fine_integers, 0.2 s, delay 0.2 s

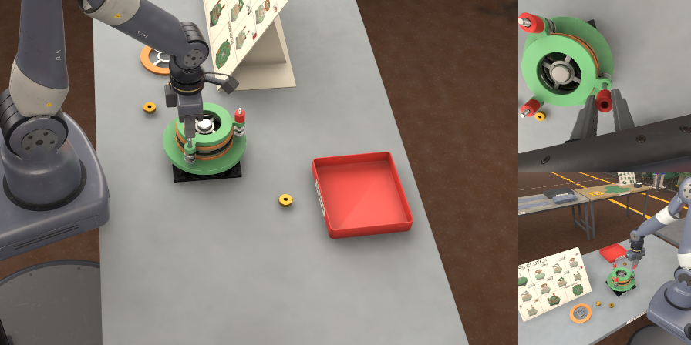R 363 -21 967, 1 -1 -100, -30 -95 0, 21. Base. Camera -95 -1137 2277, 31 56 -77, 90 -44 5
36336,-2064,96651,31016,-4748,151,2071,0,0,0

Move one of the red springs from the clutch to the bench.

36340,-2098,97065,31018,-4750,130,15,-19,11,0
